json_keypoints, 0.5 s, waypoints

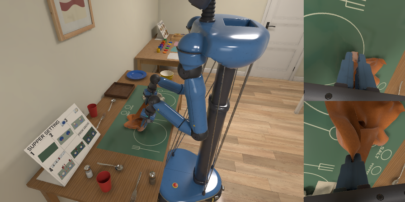R 387 -92 914, 29 2 -96, 79 56 25, 3. L 346 135 890, 34 0 -94, 94 1 34, 11. Base. Camera 53 1017 1719, 21 -80 -56, -97 -25 -1
{"right": {"points": [352.5, -94.9, 1029.1, 378.0, -98.6, 911.3, 396.0, -85.7, 917.1]}, "left": {"points": [305.3, 135.7, 1002.7, 360.5, 135.3, 895.1, 331.8, 135.1, 884.7]}, "base": [0.0, 0.0, 0.000]}

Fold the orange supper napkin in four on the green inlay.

{"right": {"points": [348.6, -98.4, 1070.4, 390.4, -100.2, 957.4, 407.4, -93.2, 965.4]}, "left": {"points": [320.5, 148.7, 1055.8, 384.7, 148.9, 953.6, 361.6, 148.7, 942.3]}, "base": [0.1, 0.0, 0.000]}
